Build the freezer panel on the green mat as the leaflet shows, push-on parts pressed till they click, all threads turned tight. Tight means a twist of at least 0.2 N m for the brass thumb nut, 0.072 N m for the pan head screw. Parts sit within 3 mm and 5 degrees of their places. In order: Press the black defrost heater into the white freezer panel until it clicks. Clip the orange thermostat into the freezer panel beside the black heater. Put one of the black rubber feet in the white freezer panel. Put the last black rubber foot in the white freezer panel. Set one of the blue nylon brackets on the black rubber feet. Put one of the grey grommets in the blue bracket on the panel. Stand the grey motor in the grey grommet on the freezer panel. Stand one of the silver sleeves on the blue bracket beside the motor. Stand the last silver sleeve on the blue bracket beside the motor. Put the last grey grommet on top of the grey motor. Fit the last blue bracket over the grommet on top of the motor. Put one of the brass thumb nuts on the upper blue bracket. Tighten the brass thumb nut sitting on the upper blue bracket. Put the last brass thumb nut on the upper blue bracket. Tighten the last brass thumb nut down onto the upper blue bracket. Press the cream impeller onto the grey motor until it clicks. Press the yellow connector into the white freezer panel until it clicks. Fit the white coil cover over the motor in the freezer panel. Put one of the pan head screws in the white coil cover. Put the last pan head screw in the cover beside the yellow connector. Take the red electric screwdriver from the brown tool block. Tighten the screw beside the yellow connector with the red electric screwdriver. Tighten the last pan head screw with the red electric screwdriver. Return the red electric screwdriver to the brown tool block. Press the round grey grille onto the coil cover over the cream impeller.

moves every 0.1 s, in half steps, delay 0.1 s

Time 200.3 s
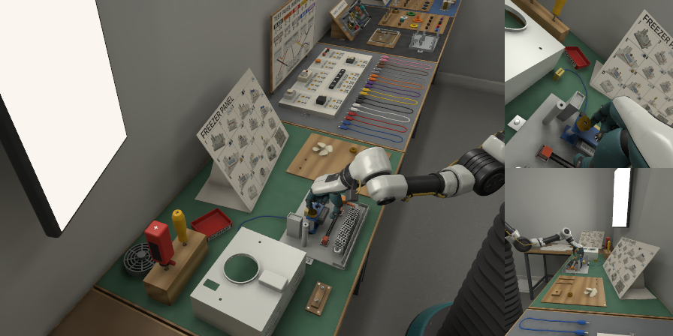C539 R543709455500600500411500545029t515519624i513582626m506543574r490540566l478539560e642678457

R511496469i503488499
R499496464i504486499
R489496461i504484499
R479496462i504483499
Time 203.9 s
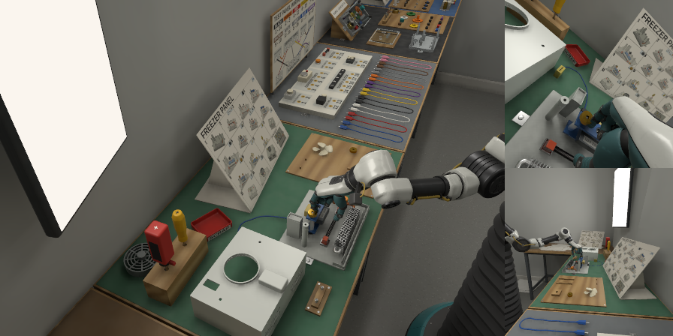C539 R544709454500600502412499548027t515519624i513579625m506544574r490540566l479539560e643677454

R471496465i504487499
R466496471i504487499
R462496475
R466498479
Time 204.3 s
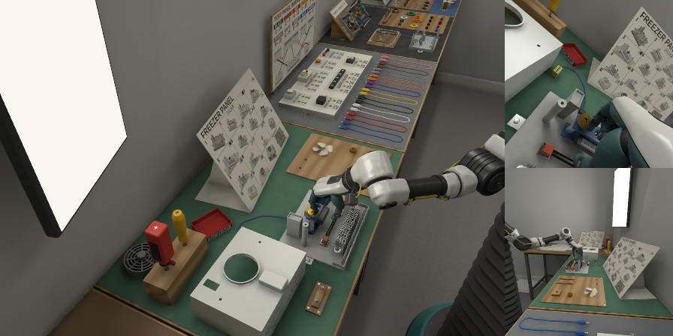C539 R542708455501600503413499549022t515519624i514569625m506543574r490540566l479539560e640675454

R471498484i503497499
R475498484i503502500
Ri503506500
Ri503505501
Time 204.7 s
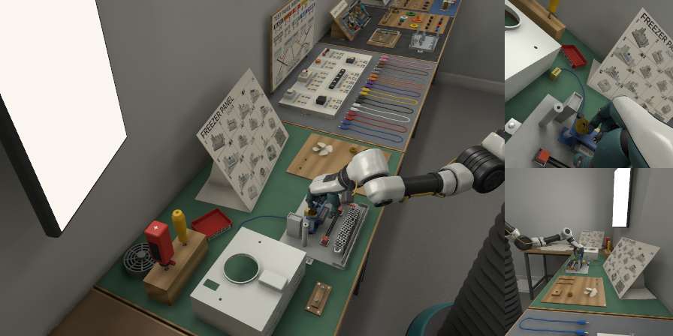C539 R538708455499600501412499547026t515519624i515575625m506544574r490540566l479539560e638674456

hold
hold
R512494505
R515496511
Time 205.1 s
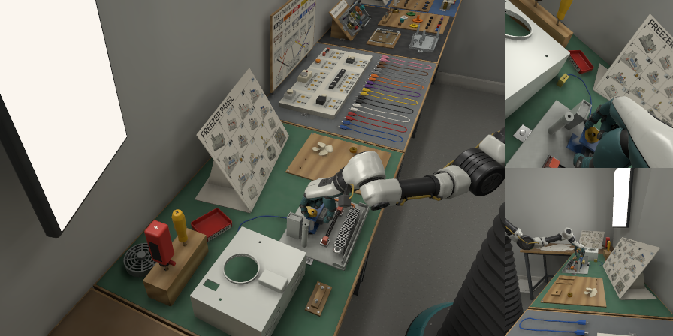C539 R537708452499600500411499545026t515519624i518576626m506544574r490540566l479539560e638675455

R519498514i499495499
R523498508i498492499
R528498498i498489499
R527498488
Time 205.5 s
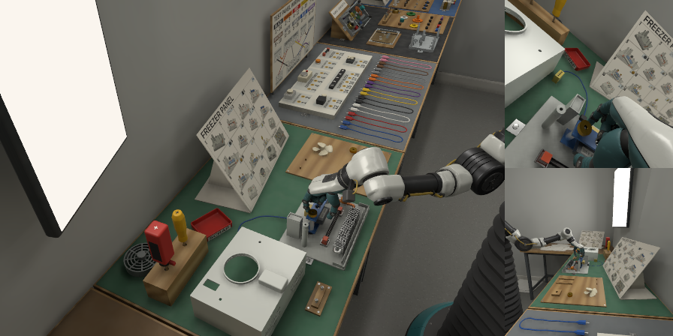C539 R541709455499600500411499545029t515519624i515581626m506544574r490540566l479539560e641677457

R524498478i500486498
R515498471i502485498
R505496464i503486498
R491496465
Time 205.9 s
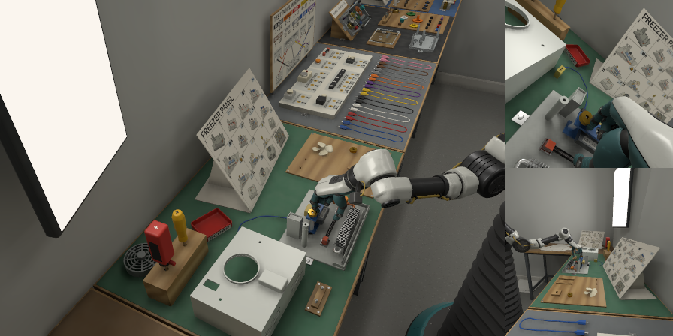C539 R544709452500600500411500546022t515519624i515568624m506543574r490540566l479539560e644678455

R482496472i501500500
R479498488i499506501
R478496500i499508502
R479496510i499508501
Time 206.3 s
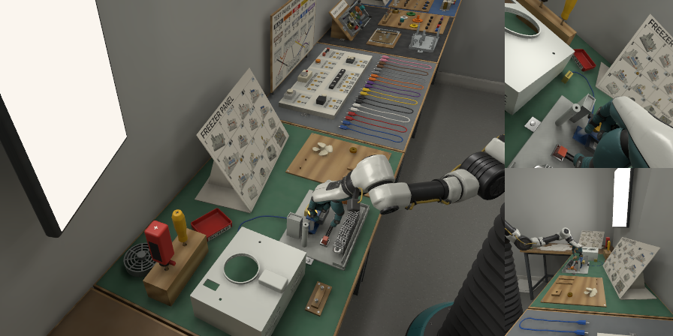C539 R540709448500600500411500545021t515519624i516567624m506544574r490540566l479539560e640675452

R484496519i499509501
R492496525i498510501
R500496528i498509501
R512496529i497507501
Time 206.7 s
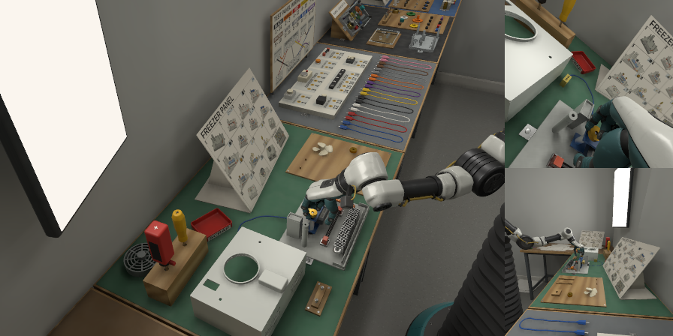C539 R537709451499600500410500544027t515519624i516578626m506544574r490540566l479539560e638674455

R522498524
R527496510i498498500
R526496500i499496500
R523496488i500494499
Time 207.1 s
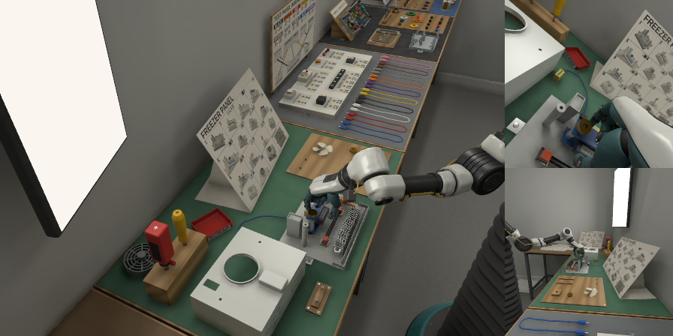C539 R541709455499600500411500545029t515519624i513582626m506544574r490540566l479539560e641677457

R520498482i501493499
R514498475i502490499
R507496468i503487499
R495496463i503485499
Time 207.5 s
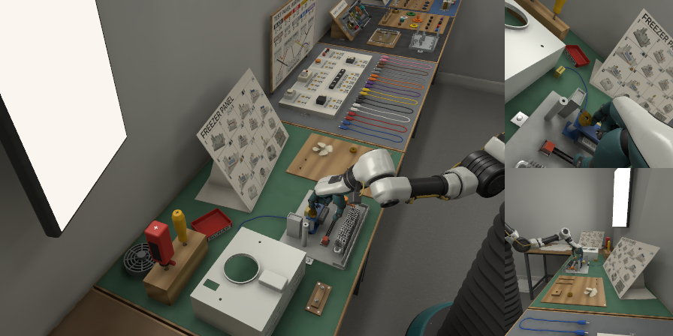C539 R544709454500600501411499546030t515519624i512584625m506544574r490540566l479539560e643678455

R485496461i504483499
R477496466i504484499
R468496469i504483499
R464496475i504483498
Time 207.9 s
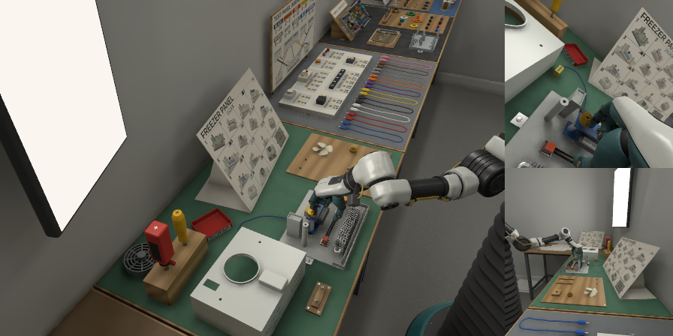C539 R543709454500600502413499549026t515519624i513577626m506543574r490540566l479539560e641676454

R464498479i504485498
R471498484
R491498493
R513498513i503483497
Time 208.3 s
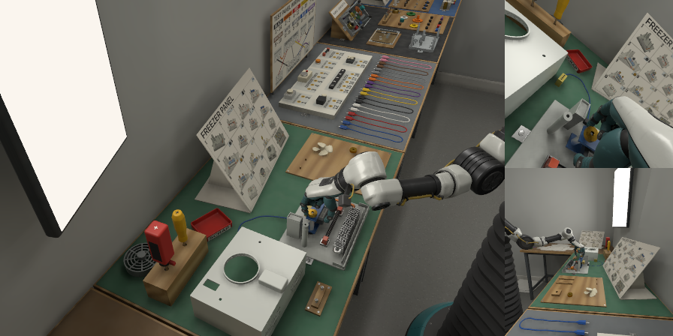C539 R537709451499600500411499546024t515519624i517572625m506544574r490540566l479539560e638674454

R526496522
R534496521i500490498
R537500515
R536500503
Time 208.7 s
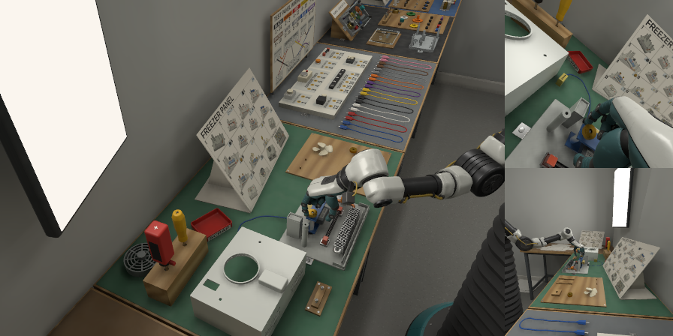C539 R540708454499600500410499544029t515519624i518582626m506544574r490540566l479539560e641677457

R531500485i499477496
R519498467i501479496
R503498462i500491497
R490498471i498508502
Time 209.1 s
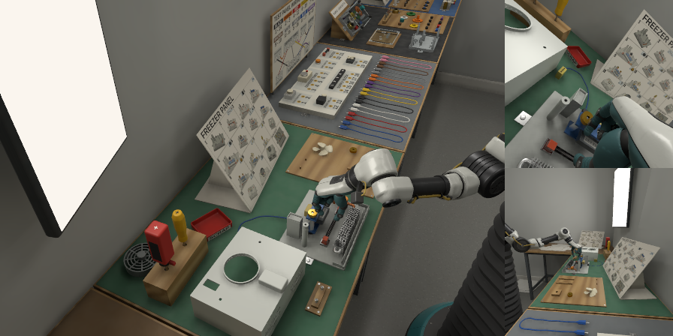C539 R544708451499600500411500545018t515519624i517560622m506544574r490540566l479539560e643677454

R483498483i498513503
R480498494i499512502
R480496500i499509501
R481496510i499510501
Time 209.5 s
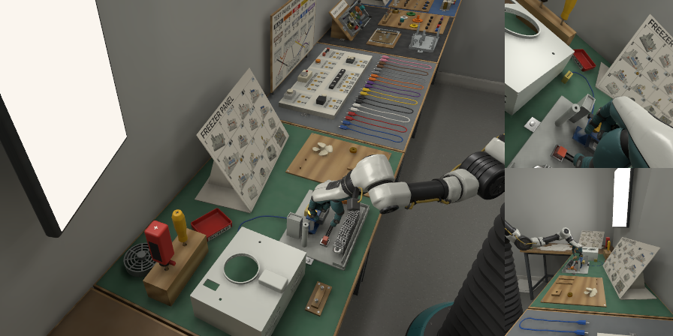C539 R540709448500600500411500545021t516519624i516566624m506544574r490540566l479539560e640675453

R483496517i499512501
R490496525i498513501
R497498530i498512501
Ri497509501
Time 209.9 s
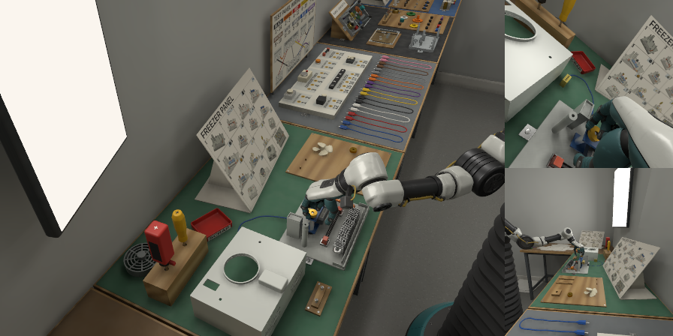C539 R537709452500600500410500545028t516519624i516579625m506544574r490540566l479539560e638674455

Ri498502500
R506494501i500497500
Ri501493500
hold
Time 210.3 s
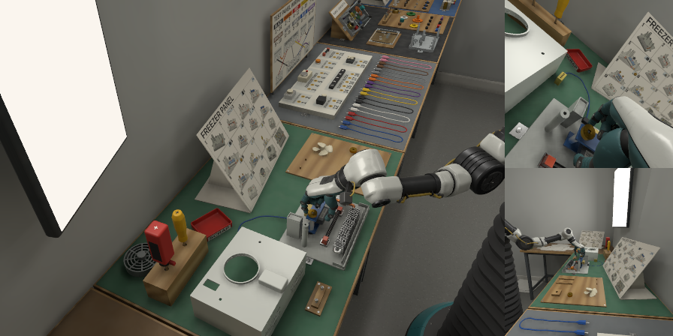C539 R538709453500600500411500545028t515519624i514580626m506544574r490540566l479539560e638675456

Ri501493500
R506496501i501492499
R512496505i501492499
R516496505i501491499
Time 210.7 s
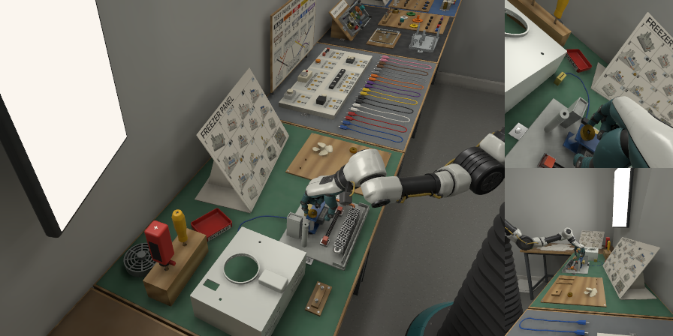C539 R538709454499600500411500545028t515519624i515579626m506544574r490540566l479539560e639675456

R518496506
R518498502i501489499
R520498498i501488499
R520498496i501487498
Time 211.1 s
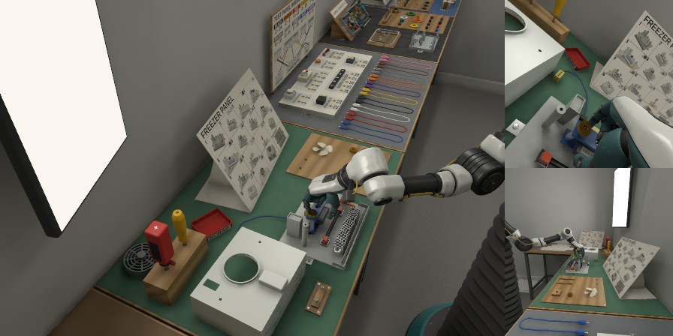C539 R540709455499600500411499545028t515519624i514579626m506544574r490540566l479539560e641677457

R519498492i502486498
R515498487i502486498
R514498481i503487498
R510496479i503489499
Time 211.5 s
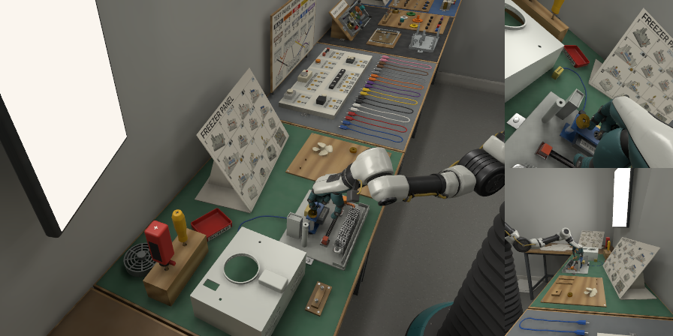C539 R543709455500600500411500546023t515519624i515570624m506543574r490540566l479539560e643678456

R506496480i502495500
R502496480
R499496484i499505501
R499498486i499508501
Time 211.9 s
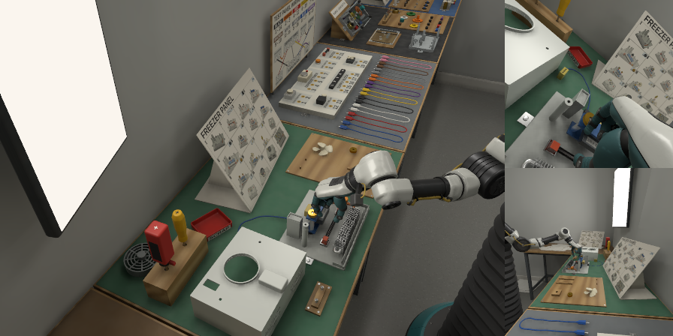C539 R544709451500600500411500545020t515519624i516565624m506544574r490540566l479539560e643677454

R497498490i499510501
R495498490i499511501
R491498491i499512501
R489498491i499513501
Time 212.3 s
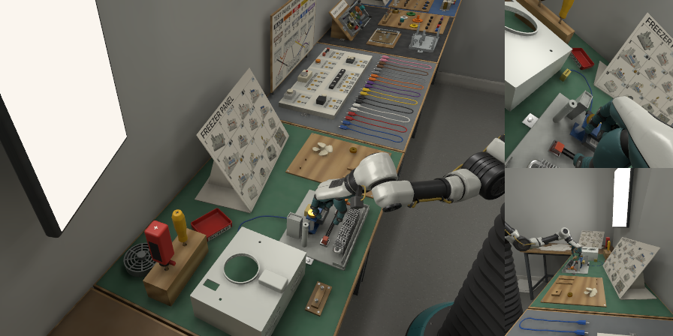C539 R543708449499600500411500545022t516519624i516568624m506544574r490540566l479539560e642676453

R486498497i498513501
R486498501i498514501
R486498505i498514501
R487498509
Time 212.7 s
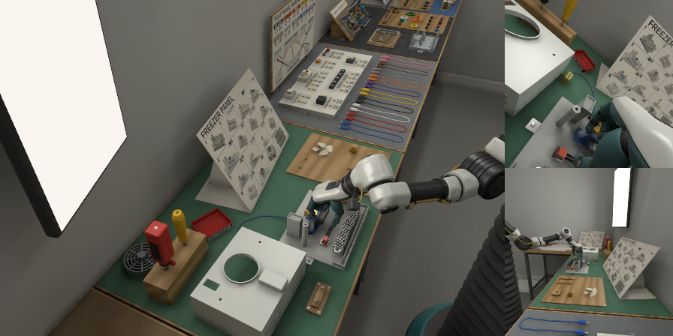C539 R540708448500600499410500545024t516519624i516573625m506544574r490540566l479539560e640675452

R491498513i498512501
R493496513
R495496514i498503500
R497496510i499498500
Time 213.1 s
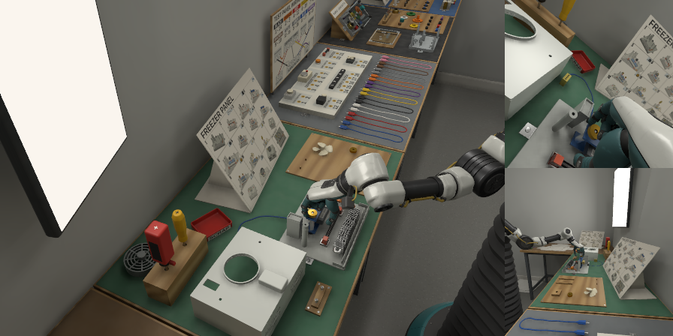C539 R538709451500600500411500545030t515519624i514585626m506544574r490540566l479539560e638674454

R501496510i501493500
R503496510i501491499
R505498512
R507498511i501493499
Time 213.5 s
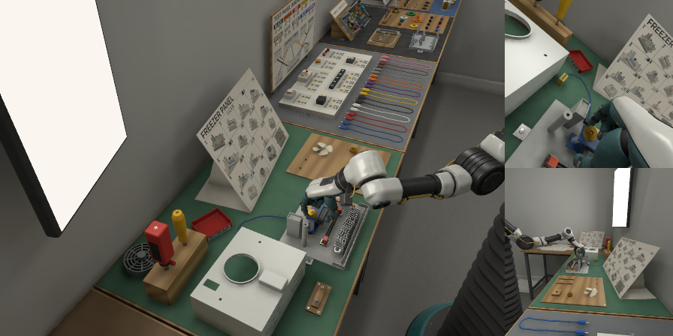C539 R538709453499600500411500545028t515519624i515579625m506544574r490540566l479539560e638674455

R511496509i501493500
R515496509i500492500
R517496508i500491499
R518498504i500489499
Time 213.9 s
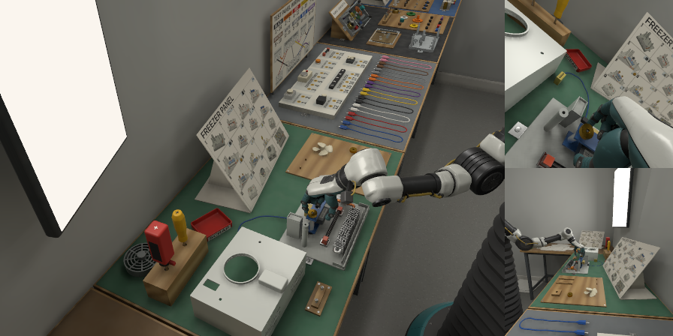C539 R539708455499600500411499545028t515519624i515580626m506544574r490540566l479539560e640676457

R518498500
R518498496i501488499
R519498494i501487498
R517498487i502487498
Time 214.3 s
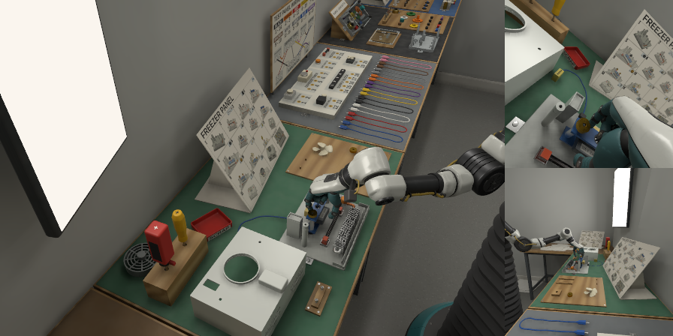C539 R541709456499600500411499545027t515519624i514578625m506544574r490540566l479539560e642677457

R515498483i503487498
R512496481i503488499
R508496481
R504496478
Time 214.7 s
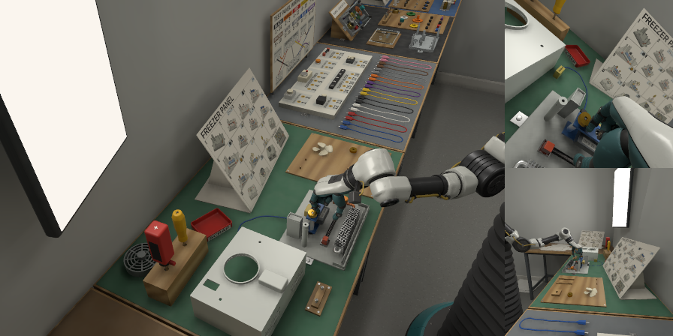C539 R544709454500600500411500546021t515519624i515567624m506544574r490540566l479539560e643678456

R500496480i501499500
R499496484i499505501
R497496488i499508501
R497496490i499509501
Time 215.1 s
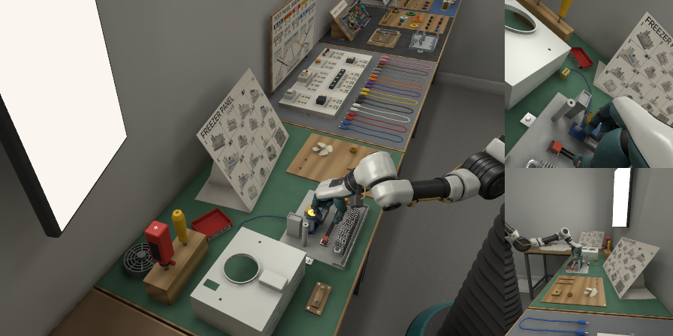C539 R543709450500600500411500545021t516519624i516566624m506544574r490540566l479539560e643677454

R493498491i499510501
R491498491i499511501
R489498493i499512501
R486498497i499513501
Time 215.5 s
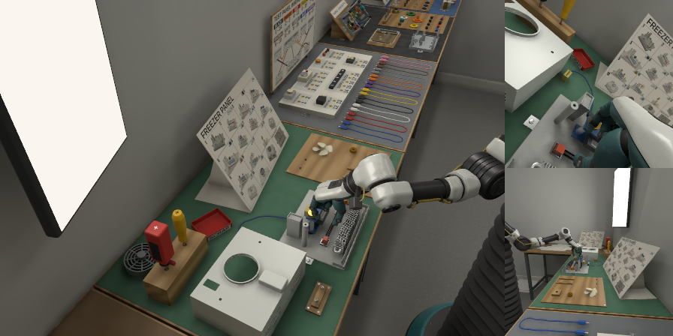C539 R542708449499600500411500545022t516519624i516569624m506544574r490540566l479539560e642676453

R486498503i498513501
R485498507i498513501
R489498511i498513501
R491496513i498510501
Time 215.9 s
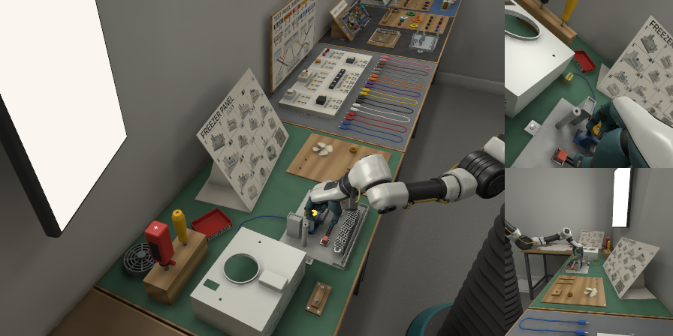C539 R539709448500600500410500545027t516519624i516578626m506544574r490540566l479539560e639674453

R495496514
R497496512i498501500
R501496510i499497500
R501496510i501492499
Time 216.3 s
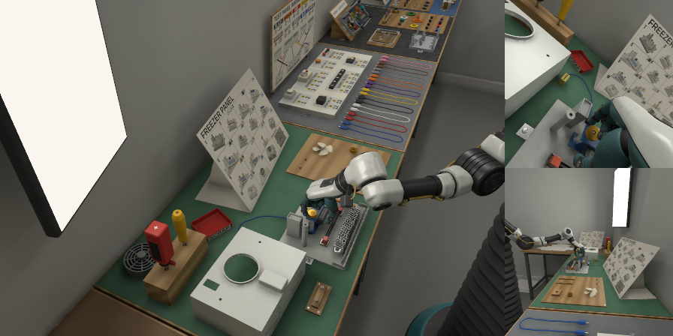C539 R538709451500600500411500545030t515519624i513583626m506544574r490540566l479539560e638674454

R503496510i501492499
R505496510i501492499
R509496511i501493499
R513496509i501492500
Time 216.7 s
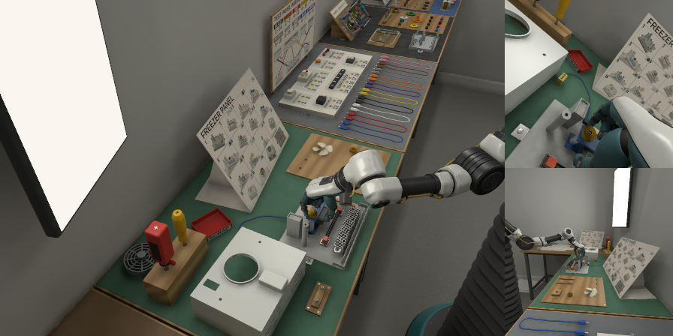C539 R538709453500600500411500545028t515519624i515579625m506544574r490540566l479539560e638675456

R517496510
R518496506i500491499
R518498502i500489499
R518498496i500488499
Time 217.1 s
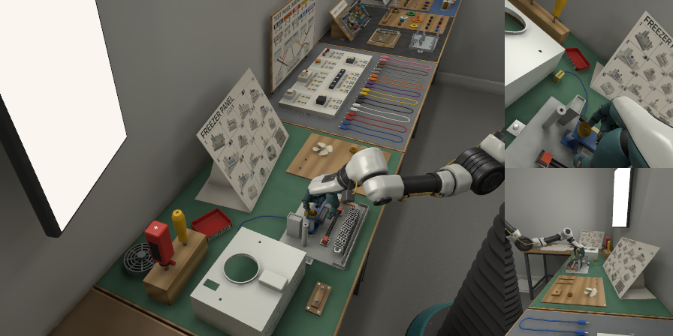C539 R540708455499600500411499545028t515519624i514579626m506544574r490540566l479539560e640676457

R519498494i501488499
R519498490i502487498
R515498485i503487498
R513498483i503487498
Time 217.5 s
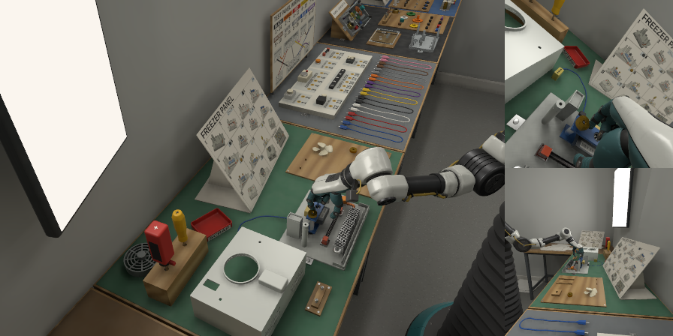C539 R543709455500600500411499546025t515519624i514575625m506543574r490540566l479539560e642678457

R510496479
R506496478i502494500
R502496478i502497500
R499496484i500505501
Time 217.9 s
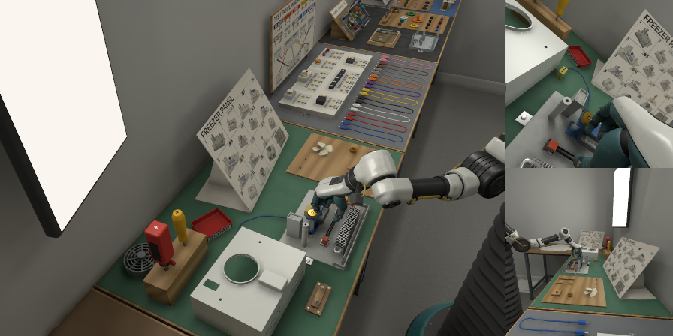C539 R544709452500600500411500545020t515519624i517565624m506544574r490540566l479539560e643678455

R499496488i499508501
R497496490i498510501
R493496489i498510501
R489498489i498511501
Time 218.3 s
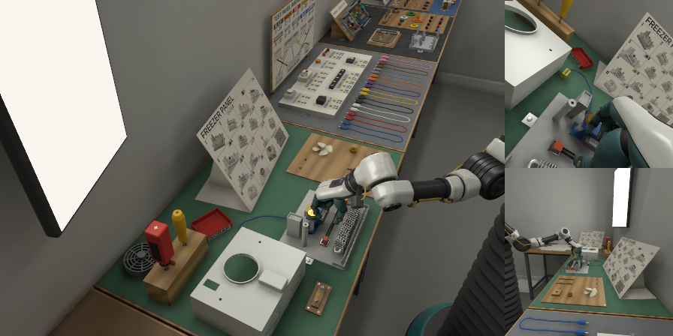C539 R543709450500600500411500545022t516519624i516568624m506544574r490540566l479539560e643677453

R487498491i499512501
R486498497i499513501
R486498501i499513501
R488498505i498513501
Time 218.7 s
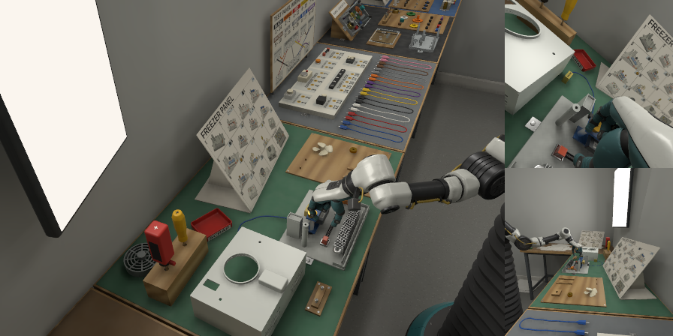C539 R541709448500600499411500545023t516519624i516571625m506544574r490540566l479539560e641675452

R489498509i498513501
R491496513i498511501
R493496515
R495496514i498503500
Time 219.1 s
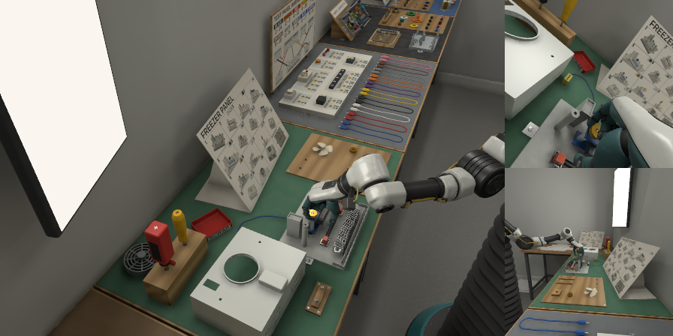C539 R538709450500600500411500545030t515519624i514584626m506544574r490540566l479539560e639674454

R499496510i499498500
R501496510i500494500
R503496510i501492499
R503496510i501492499
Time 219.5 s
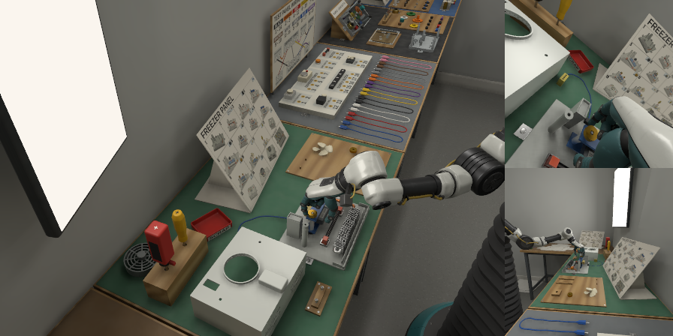C539 R538709452499600500411500545029t515519624i514581626m506544574r490540566l479539560e638674455

R503496506i501492499
Ri501492499
Ri501492499
Ri500492499
Ri500491499
R508496501
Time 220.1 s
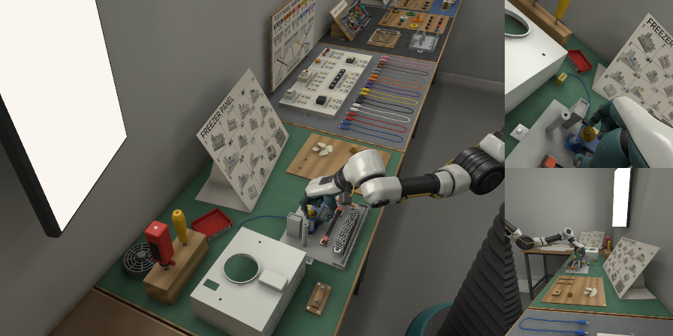C539 R537709453499600500411500545027t515519624i515578625m506544574r490540566l479539560e638675456

R512496505i500490499
R515498507
R517496508i500489499
R518496504i501488499
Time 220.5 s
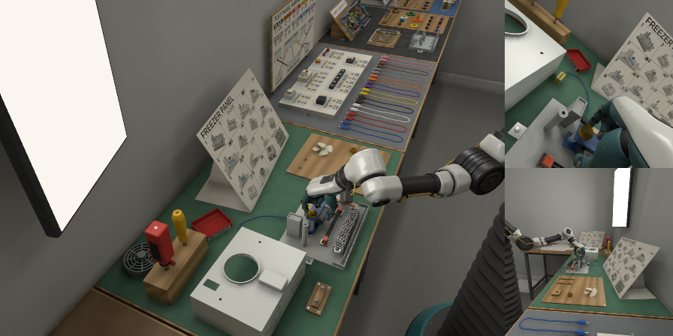C539 R539709455499600500411499545027t515519624i514578625m506544574r490540566l479539560e639676457

R518498500i501487499
R518498496i502486499
R519498492
R517498487i502486498
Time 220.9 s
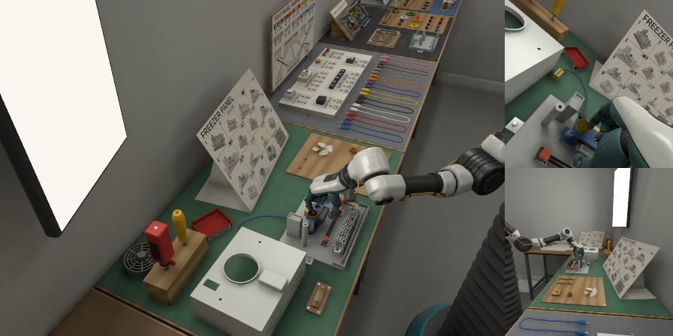C539 R541708456499600500411499545026t515519624i514576626m506544574r490540566l479539560e641677457

R515498483
R512498481i503488498
R510496481i502495499
R506496480i502498499
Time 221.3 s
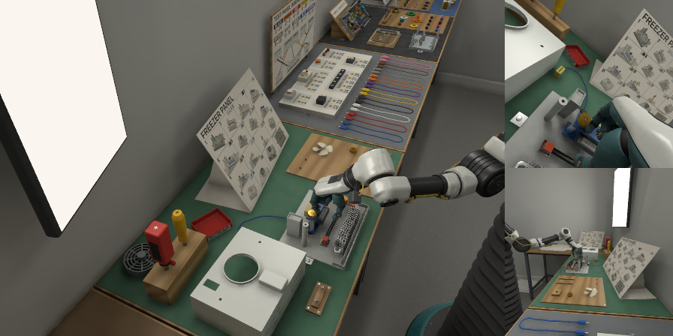C539 R544709453500600500411500545020t515519624i516564624m506544574r490540566l479539560e643678456

R501496484i500505501
R499496488i499509501
R499496488i498511502
R497496488i498512501
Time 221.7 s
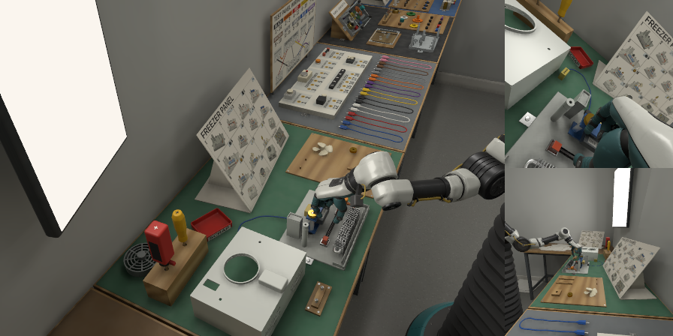C539 R544709451500600500411500545021t516519624i516567624m506544574r490540566l479539560e643677454

R493498489i498512501
R489498489i499512501
R487498493i499513501
R484498497i499514501
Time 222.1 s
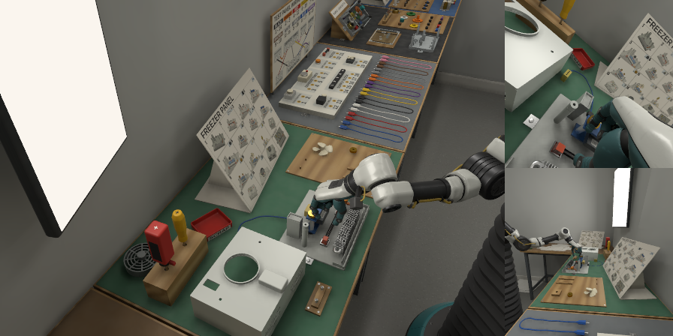C539 R542708449500600500411500545023t516519624i515569624m506544574r490540566l479539560e642676453

R484498501i499514501
R486498505i499515501
R487498509i498515501
R491498513
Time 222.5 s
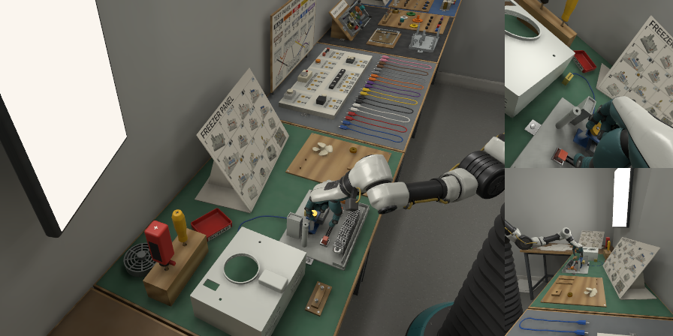C539 R539709448500600500410500545028t516519624i516579626m506544574r490540566l479539560e639675453

R493496513
R497496512i499499500
R499494508i500494500
R501496510i501491500
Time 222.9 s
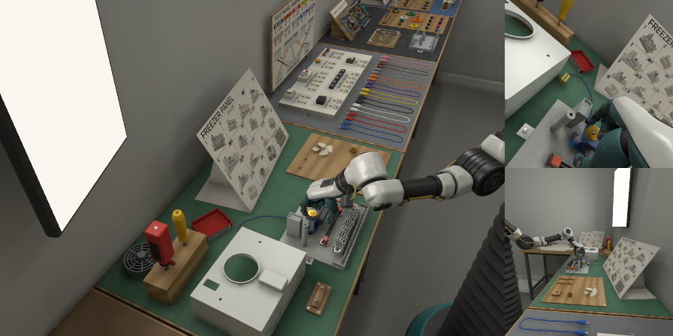C539 R538709451500600500411500545030t515519624i514583626m506544574r490540566l479539560e638674454

R503496510i501491500
R505498512i501492499
R509498511i500492499
R513498511i500492499
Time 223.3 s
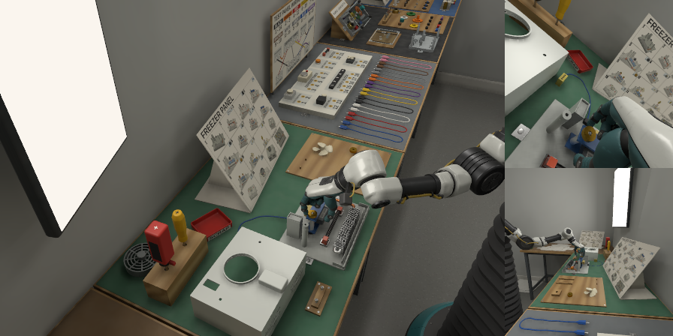C539 R538709453499600500411500545027t515519624i515578626m506544574r490540566l479539560e638675456

R515496509i500492499
R518496506i500491499
R518496502i500490499
R520498498i500489499
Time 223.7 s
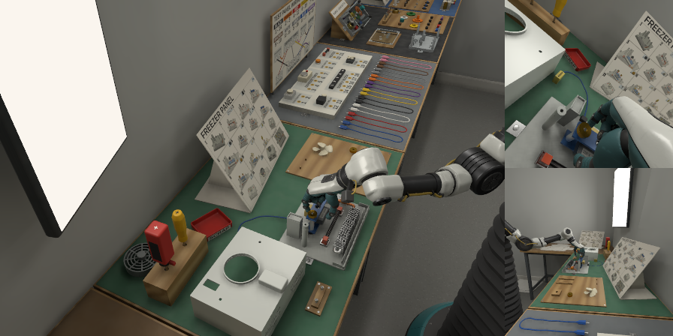C539 R540709455499600500411499545027t515519624i514579625m506544574r490540566l479539560e640676457

R519498494i501488499
R517498491i502488499
R515496487i502487499
R513498483
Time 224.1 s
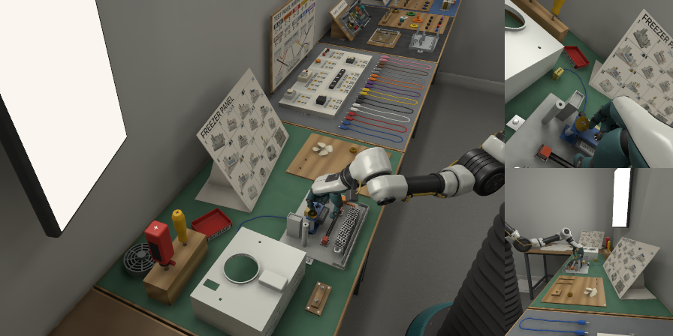C539 R542709456500600500411499546026t515519624i514575625m506543574r490540566l479539560e642677457

R512496479i503489498
R508496481i502496499
R504496478
R500496480i501501500
